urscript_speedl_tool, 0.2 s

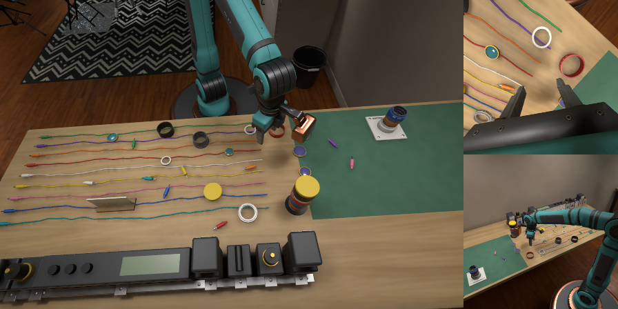R 88 591 439, 1 100 1, 66 -1 75, 62. Base. Camera 1432, -4 85 52, 100 5 0

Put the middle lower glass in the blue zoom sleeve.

speedl(in_tool([0.150, -0.169, 0.047, 0.00, -0.01, -0.15]), a=5)
rq_move(111)
set_base([0.000, 0.000, 0.00])
